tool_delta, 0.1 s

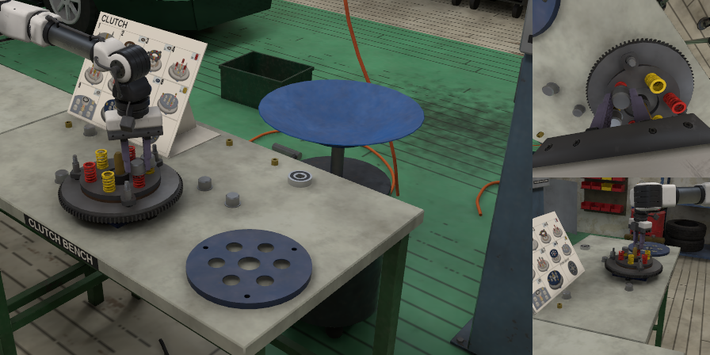R -263 702 1337, 0 100 0, -96 0 -27, 30. Base. Camera 820, 1 48 88, 100 -1 0

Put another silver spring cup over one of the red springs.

R500500513500501500491 B500500500
